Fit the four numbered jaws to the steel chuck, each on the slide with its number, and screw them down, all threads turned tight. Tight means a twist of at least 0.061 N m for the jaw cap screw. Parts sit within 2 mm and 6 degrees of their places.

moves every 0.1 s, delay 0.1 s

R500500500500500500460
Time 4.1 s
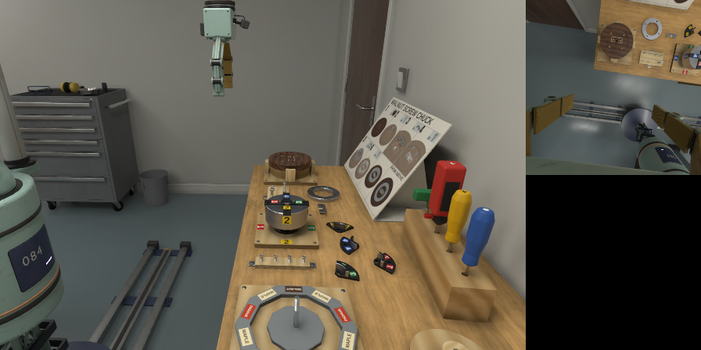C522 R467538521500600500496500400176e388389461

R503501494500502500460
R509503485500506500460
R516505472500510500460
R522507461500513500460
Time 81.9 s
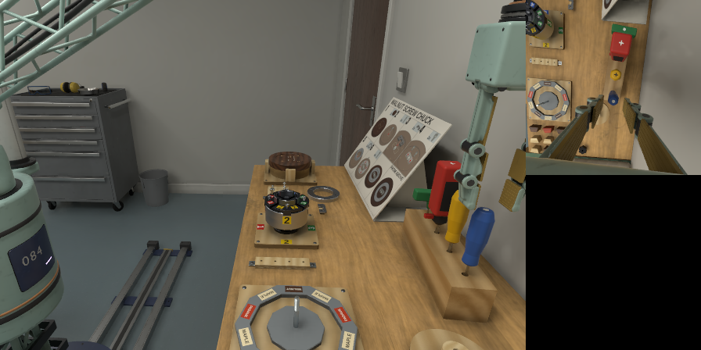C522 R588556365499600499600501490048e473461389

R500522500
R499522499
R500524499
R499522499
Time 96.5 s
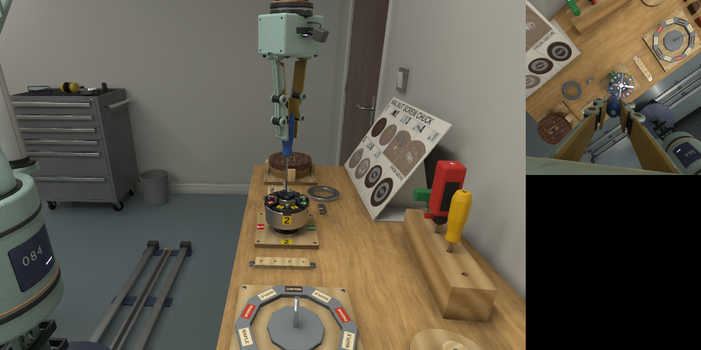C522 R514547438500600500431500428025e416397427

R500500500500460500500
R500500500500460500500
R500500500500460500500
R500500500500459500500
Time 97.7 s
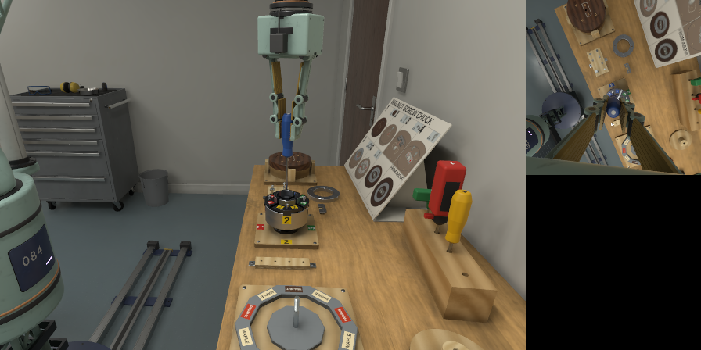C522 R514547438501600500592500460025e416397427

R500500500500460500500
R500500500500460500500
R500500500500460500500
R500499500500460500500
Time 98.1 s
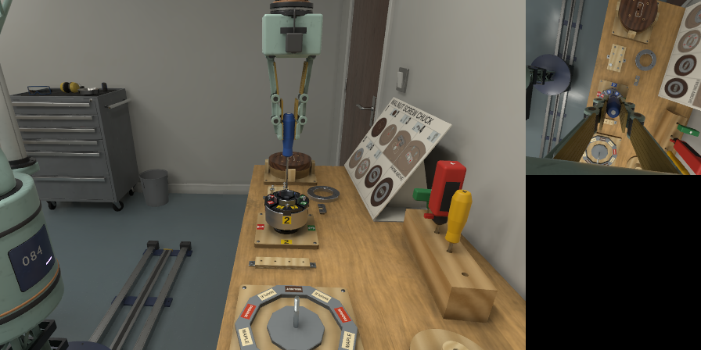C522 R514547438500600500598500521025e416397427

R500499500500459500500
R500500501500459500500
R500501501500460500500
R500502500500463500500
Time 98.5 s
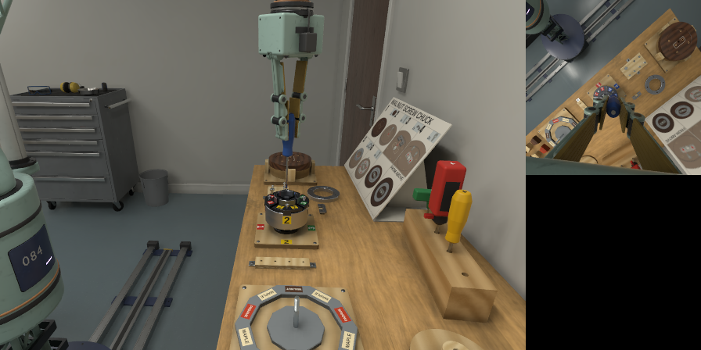C522 R514547438500600500568500574025e416397427

R500504500500477500500
R500505500500492500500
hold
hold
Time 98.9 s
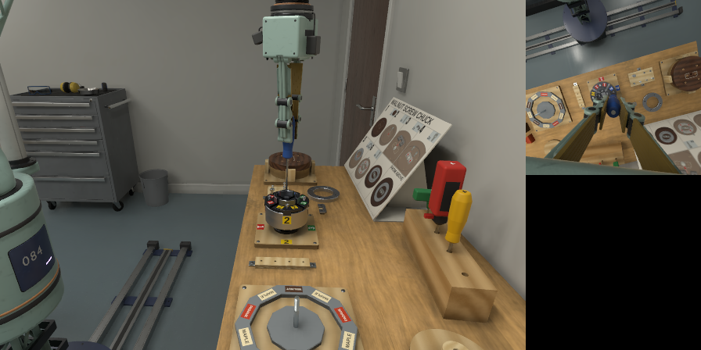C522 R514549438500600500544500590025e417398428

hold
R500500500500517500500
R500501500500534500500
R500501500500540500500
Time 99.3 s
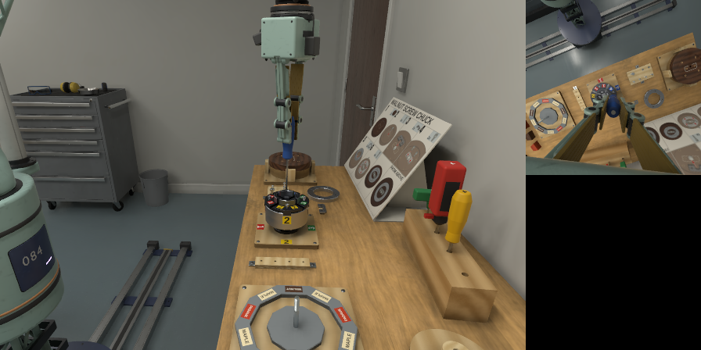C522 R514549438500600500565500576025e417398428

R500501500500540500500
R500501500500540500500
R500501500500540500500
R500501499500540500500
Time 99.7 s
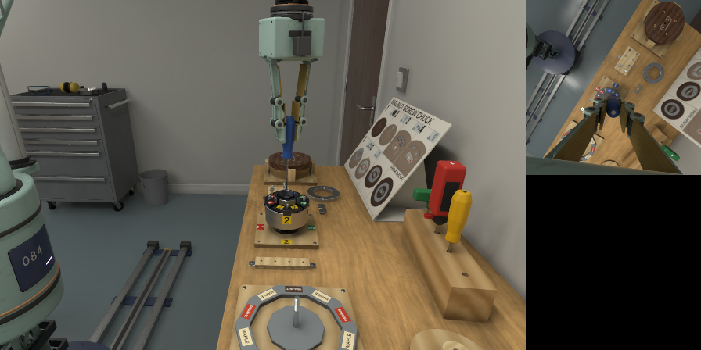C522 R514549438500600500597500525025e417398428

R500501499500541500500
R500501500500541500500
R500501500500541500500
R500501500500540500500
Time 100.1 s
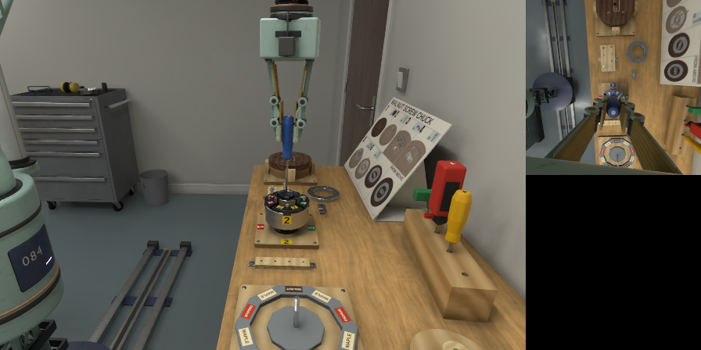C522 R514549438500600500596500471025e417398427

R500501500500540500500
R500501500500541500500
R500501500500540500500
R500501500500540500500
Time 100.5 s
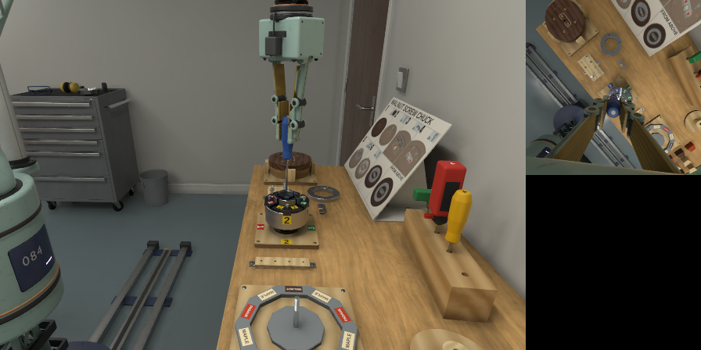C522 R514549438500600500555500416025e417398428

R500501500500540500500
R500501500500541500500
R500501500500541500500
R500501500500540500500
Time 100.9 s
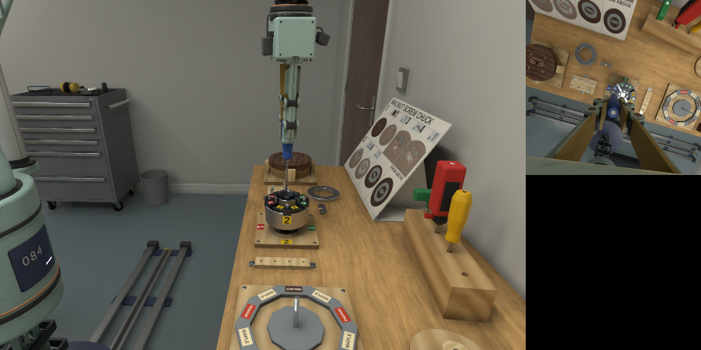C522 R514549438500600500504500400025e417398428

R500501500500540500500
R500501500500540500500
R500501500500541500500
R500501500500541500500
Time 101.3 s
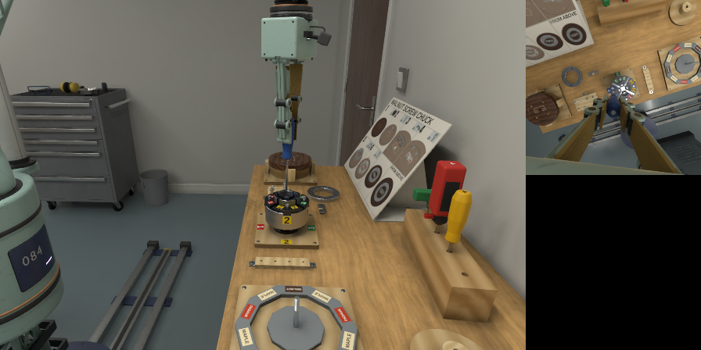C522 R514549438500600500439500421025e417398428

R500501500500540500500
R500501500500540500500
R500501500500540500500
R500501500500540500500
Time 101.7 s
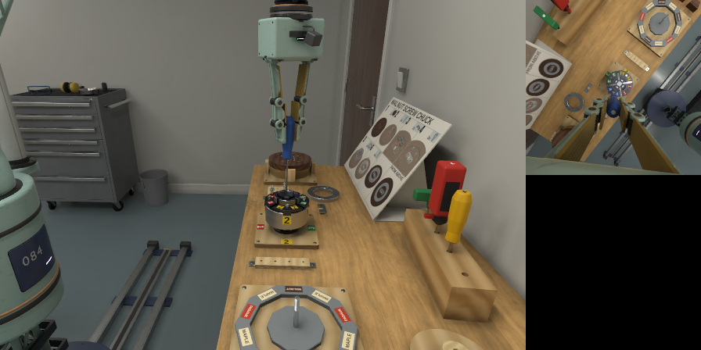C522 R514549438500600500407500463025e417398428

R500501500500541500500
R500501500500541500500
R500501500500540500500
R500501500500540500500
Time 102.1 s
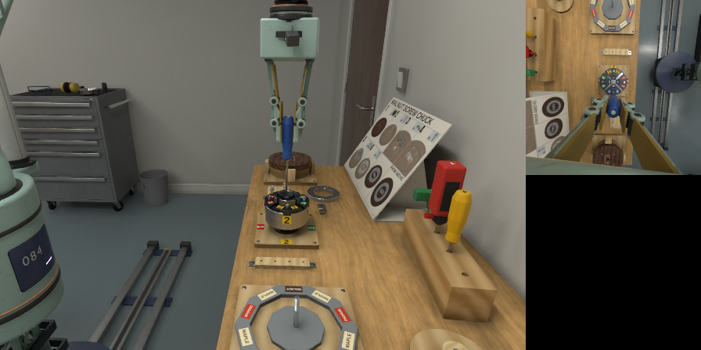C522 R514549438500600500405500531025e417398428

R500501500500541500500
R500501500500541500500
R500501500500539500500
R500501500500535500500
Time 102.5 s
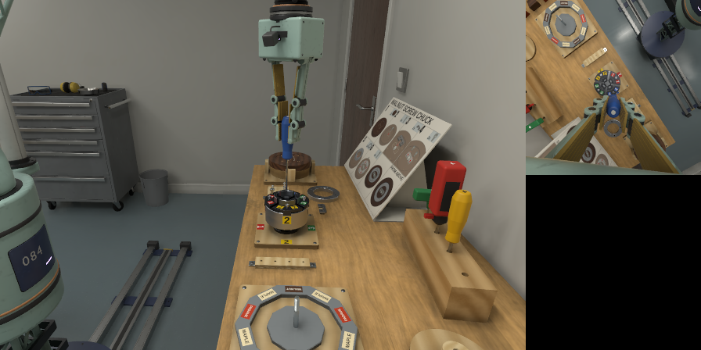C522 R514549438500600500435500576025e417398428

R500501500500529500500
R500501500500521500500
R500501500500513500500
R500501500500506500500
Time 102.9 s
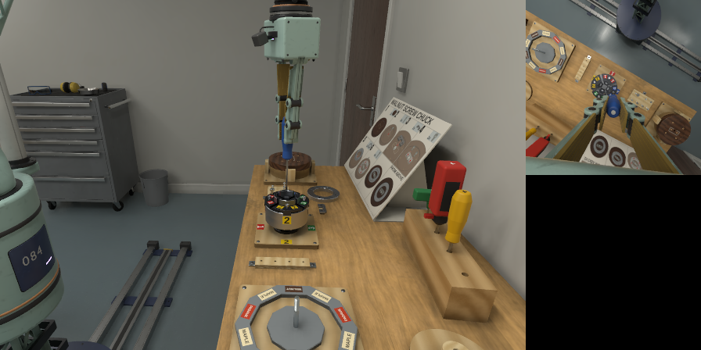C522 R514549438500600500469500595025e417398428

R500501500500502500500
hold
hold
R500497500500482500500
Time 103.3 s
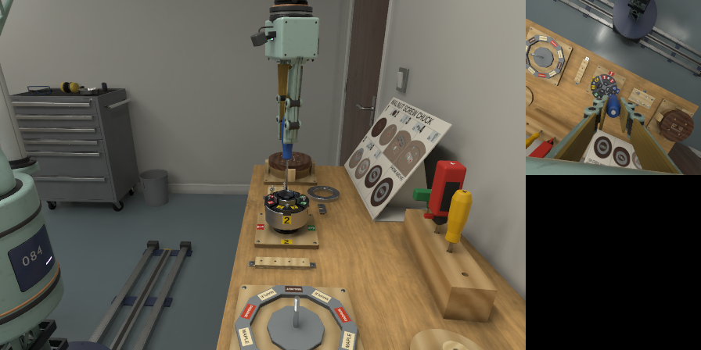C522 R514549438500600500473500596025e417398427

R500494500500465500500
R500494500500460500500
R500498500500460500500
R500500500500460500500
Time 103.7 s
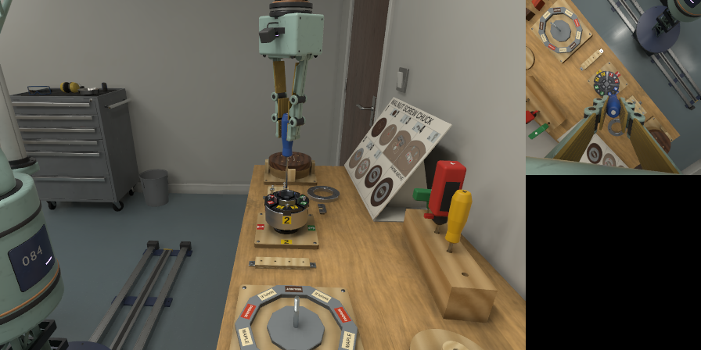C522 R514548438500600500426500567025e416397427

R500500500500460500500
R500499500500460500500
R500500500500459500500
R500500500500459500500
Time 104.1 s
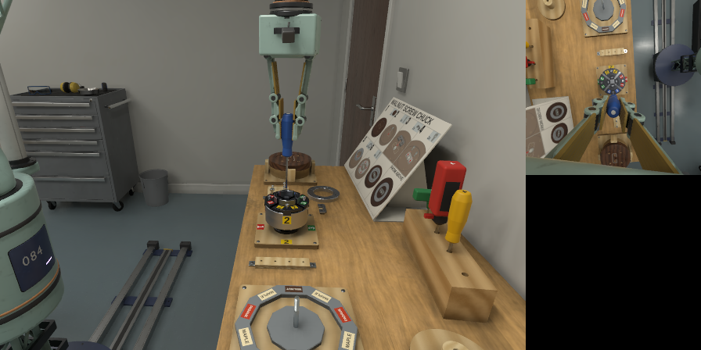C522 R514548438500600500401500512025e416397427

R501500500500460500500
R500500500500460500500
R500500499500460500500
R500500499500460500500
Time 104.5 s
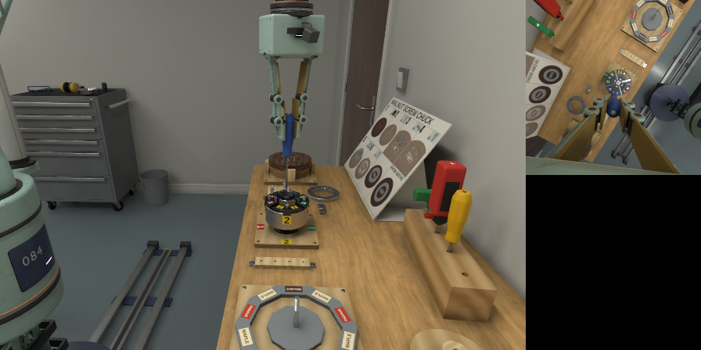C522 R514548438500600500412500452025e416397427

R500499500500460500500
R500500500499459500500
R500500500499459500500
R501500500500460500500
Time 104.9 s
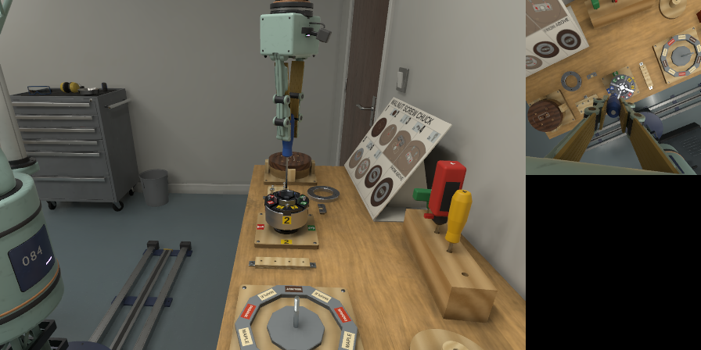C522 R514548438500600500456500410025e416397428

R500499500500460500500
R500500500500459500500
R500500500500460500500
R500500500500460500500
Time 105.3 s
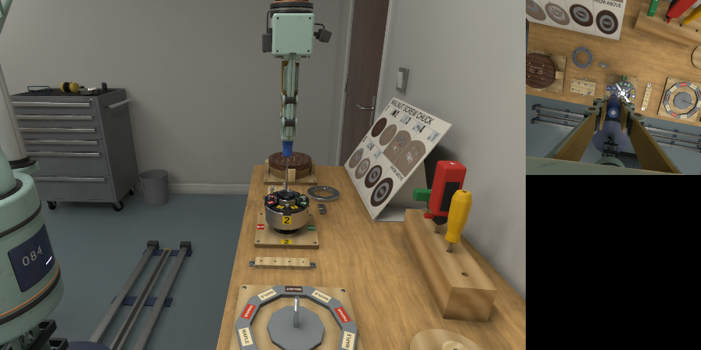C522 R514548438500600500509500400025e416397428

R500499500500459500500
R500500500500460500500
R500500500500460500500
R500500500500460500500
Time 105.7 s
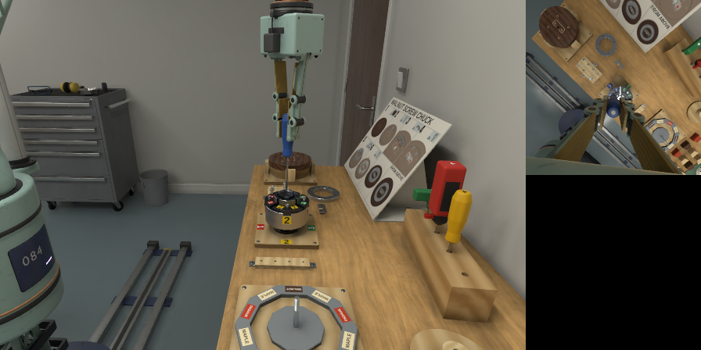C522 R514548438500600500564500423025e416397427

R500499501500459500500
R500500501500459500500
R500500500500460500500
R500500500500460500500
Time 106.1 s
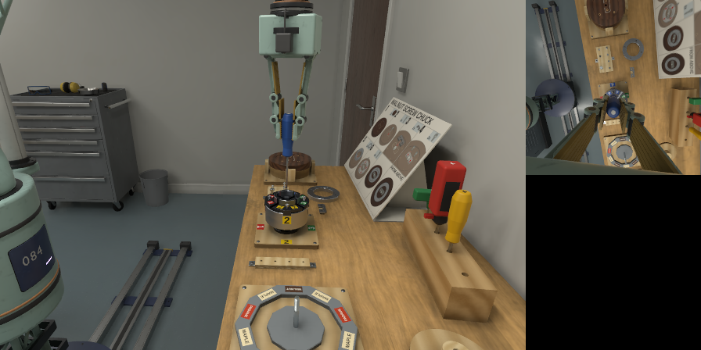C522 R514548438500600500599500483025e416397428

R500500500500460500500
R500500500500460500500
R500500500500460500500
R500499500500460500500
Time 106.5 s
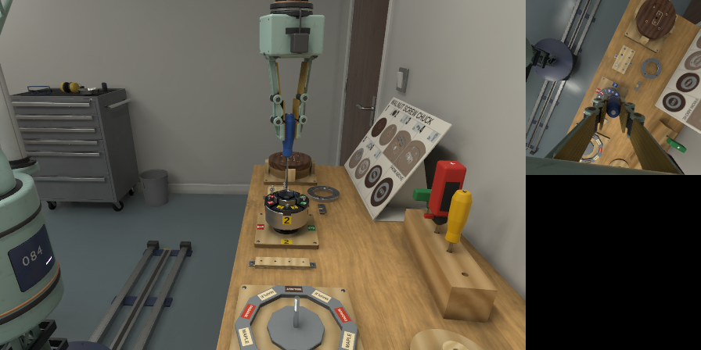C522 R514548438500600500594500535025e416397428

R500499500500459500500
R500501500500459500500
R500502500500463500500
R500504500500477500500
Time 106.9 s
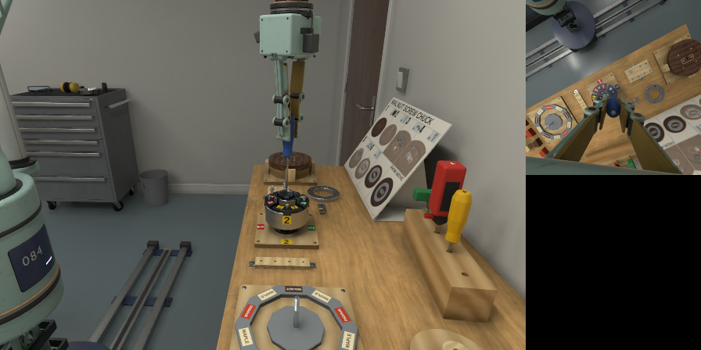C522 R514548438500600500551500586025e417398428

R500504500
R500503500500499500500
hold
hold
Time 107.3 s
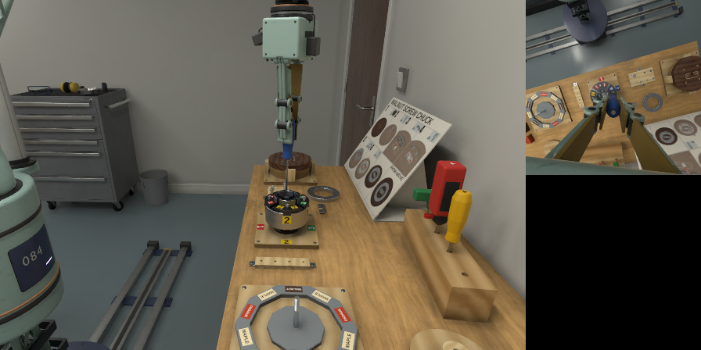C522 R514549438500600500544500590025e417398428

R500500500500517500500
R500501500500534500500
R500501500500540500500
R500501500500540500500
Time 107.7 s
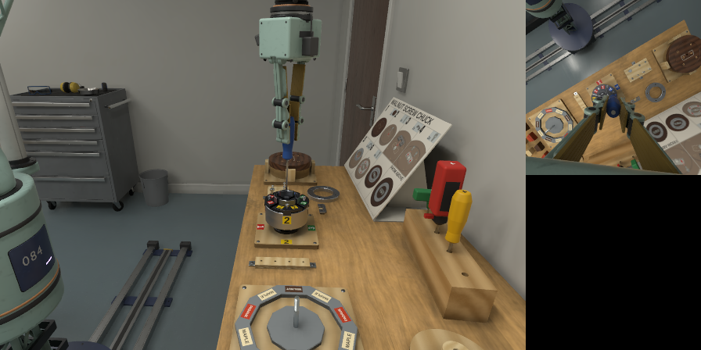C522 R514549438500600500571500571025e417398428

R500501500500540500500
R500501500500540500500
R500501500500541500500
R500501500500541500500
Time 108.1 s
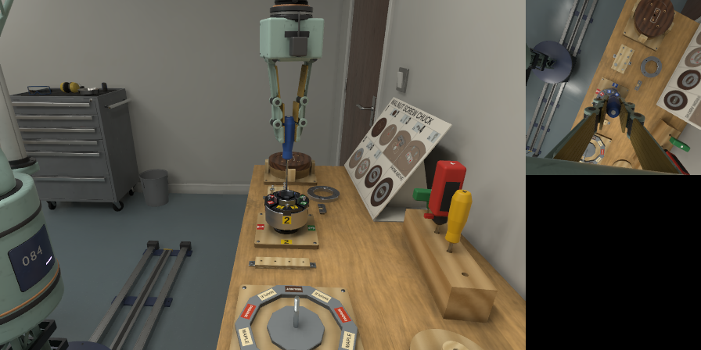C522 R514549438500600500600500509025e417398428

R500501500500540500500
R500501500500540500500
R500501500500540500500
R500501499500541500500
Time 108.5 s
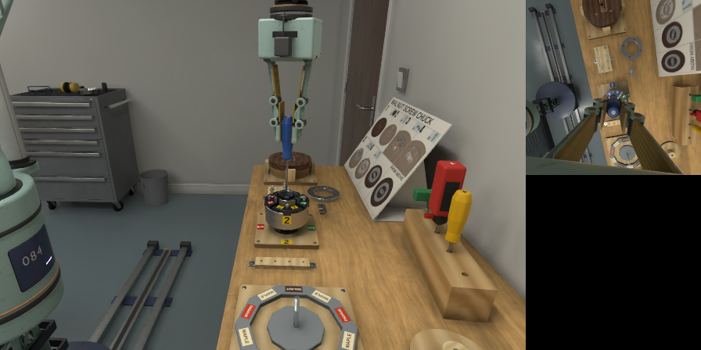C522 R514549438500600500587500450025e417398428

R500501499500541500500
R500501500500540500500
R500501500500540500500
R500501500500540500500
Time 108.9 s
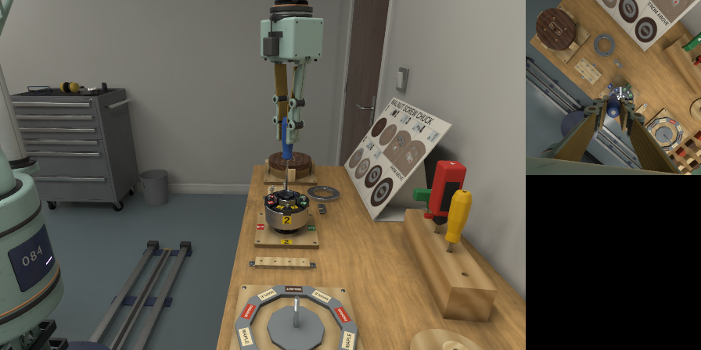C522 R514549438500600500541500409025e417398427

R500501500500540500500
R500501500500541500500
R500501500500541500500
R500501500500540500500
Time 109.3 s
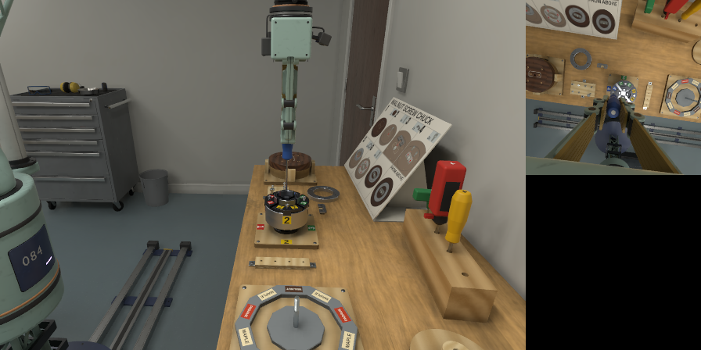C522 R514549438500600500481500402025e417398427

R500501500500540500500
R500501500500541500500
R500501500500541500500
R500501500500540500500
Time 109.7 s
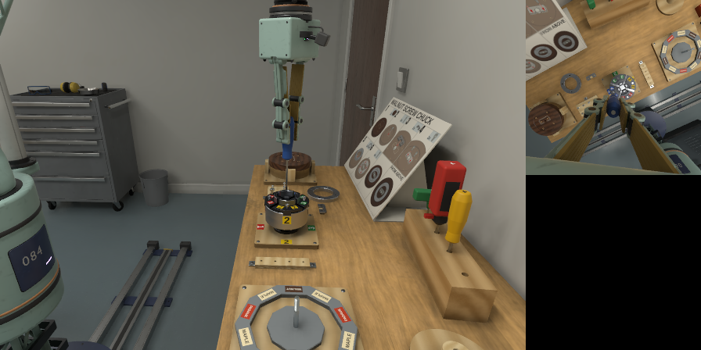C522 R514549438500600500427500431025e417398428

R500501500500540500500
R500501500500541500500
R500501500500541500500
R500501500500540500500
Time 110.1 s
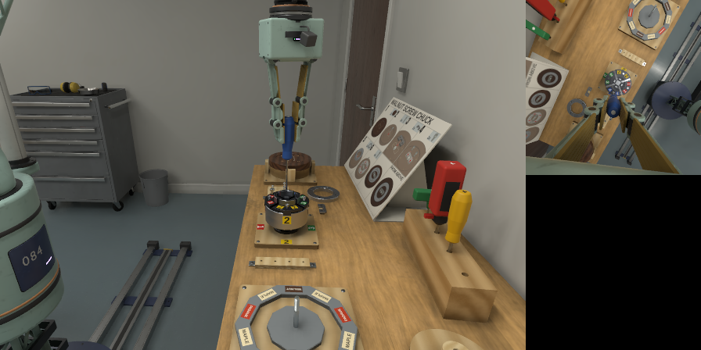C522 R514549438500600500401500486025e417398428

R500501500500540500500
R500501500500541500500
R500501500500541500500
R500501500500540500500
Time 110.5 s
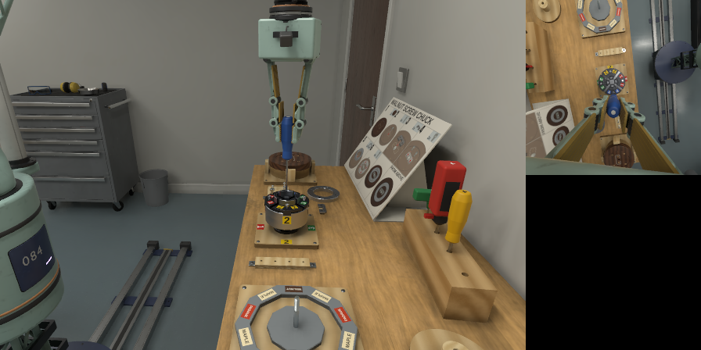C522 R514549438500600500411500546025e417398428

R501501500500540500500
R501501500500540500500
R500501500500535500500
R500501500500529500500
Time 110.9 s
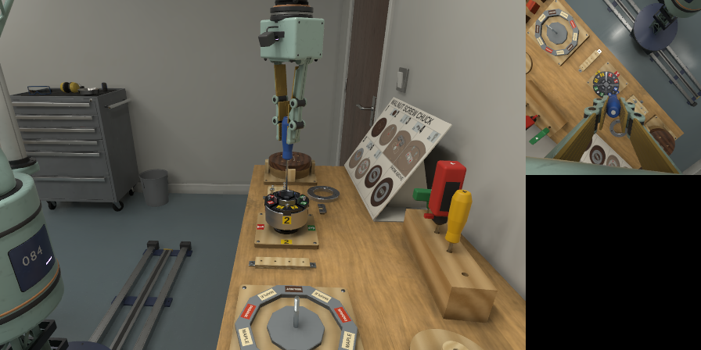C522 R514549438500600500451500587025e417398428

R500501500500521500500
R500501500500513500500
R500501500500506500500
R500501500500502500500
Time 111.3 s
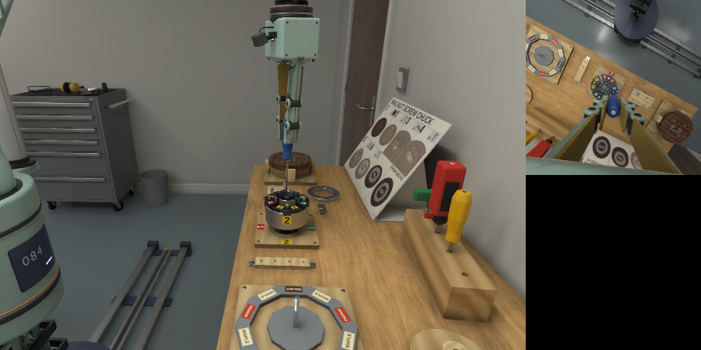C522 R514549438500600500472500596025e417398428

hold
hold
R500497500500482500500
R500494500500465500500
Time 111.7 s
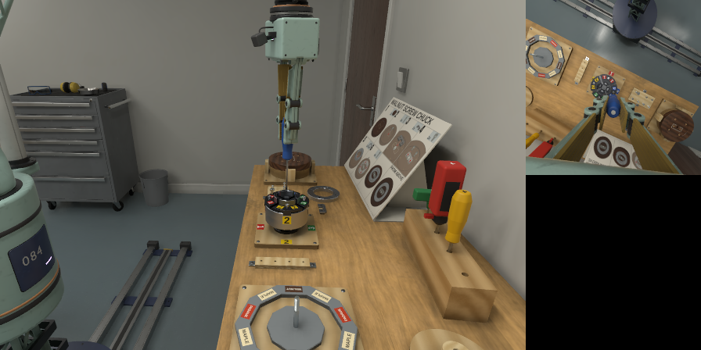C522 R514549438500600500470500595025e417398427

R500494500500460500500
R500498500500460500500
R500500500500460500500
R500500500500460500500
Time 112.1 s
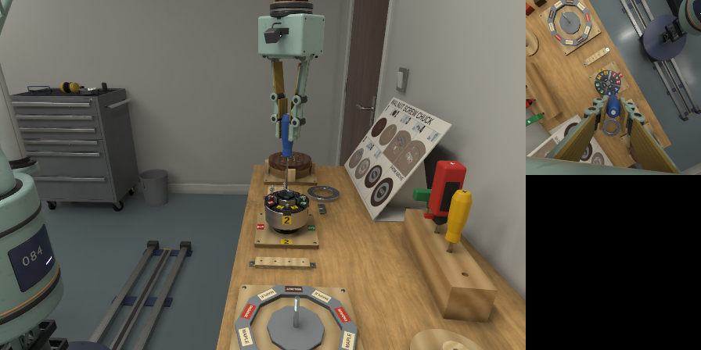C522 R514548438500600500416500555025e416397427

R500499500500460500500
R500500500500460500500
R500500500500460500500
R500500500500459500500
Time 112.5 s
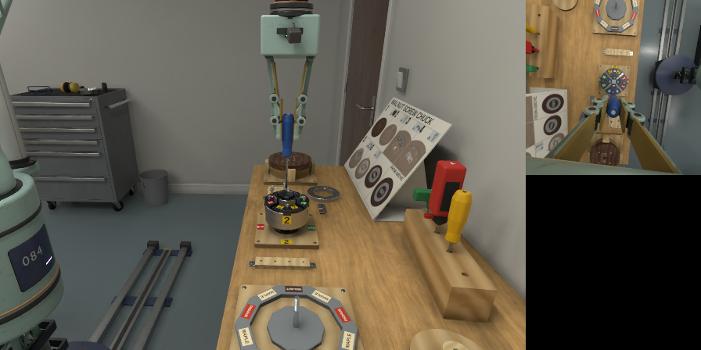C522 R514548438500600500400500496025e416397427

R500500500500459500500
R500500499500460500500
R500500499500460500500
R500499500500460500500
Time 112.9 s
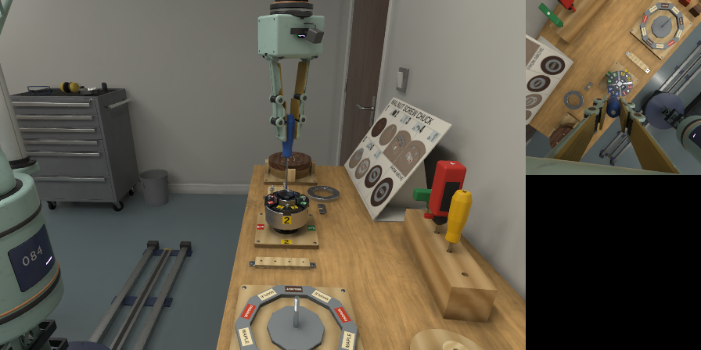C522 R514548438500600500421500439025e416397427

R500499500500460500500
R500500500500460500500
R501500500500459500500
R501500500500459500500
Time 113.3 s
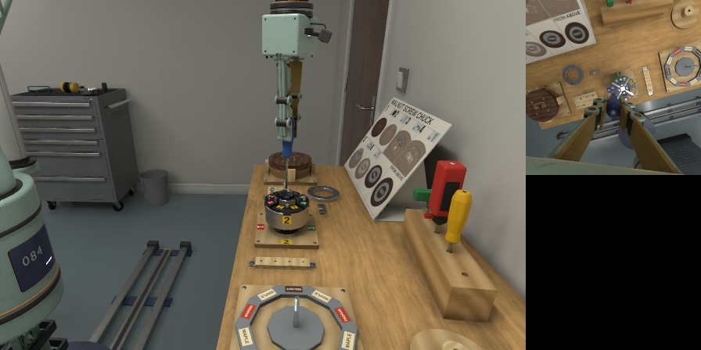C522 R514548438500600500463500407025e416397427

R500500500500460500500
R500500500500460500500
R500500500500460499500
R500500500500460499500
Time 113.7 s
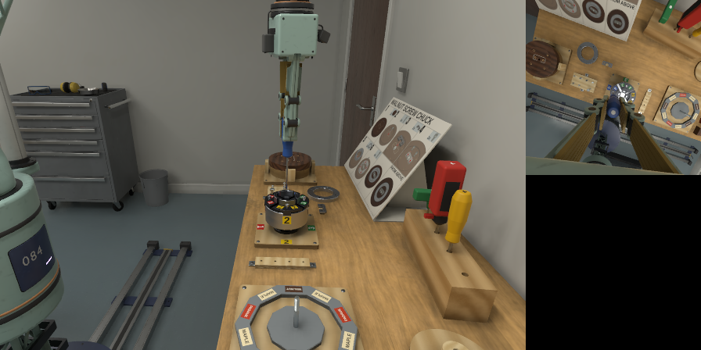C522 R514548438500600500531500405025e417398427

R500500500500460500500
R500499500499459500500
R500500500499460500500
R500499501500460500500
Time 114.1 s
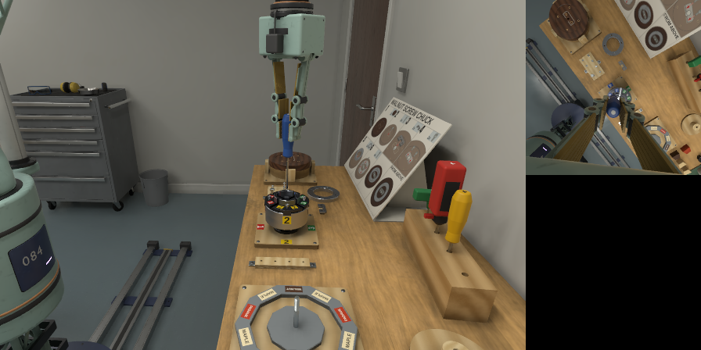C522 R514548438500600500576500435025e416397427

R500500501500459500500
R500500500500459500500
R500500500500460500500
R500499500500460500500
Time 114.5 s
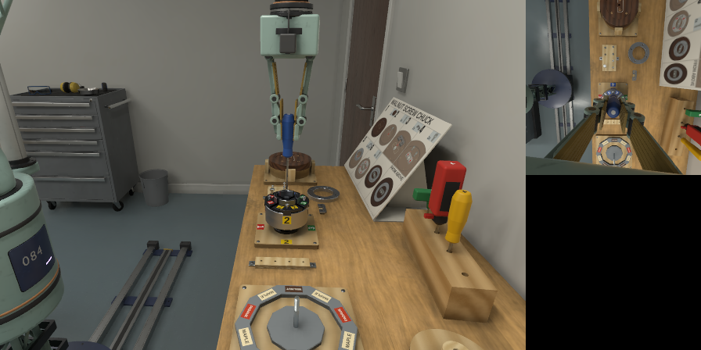C522 R514548438500600500600500490025e416397428

R500500500500460500500
R500500500500460500500
R500500500500459500500
R500499500500460500500
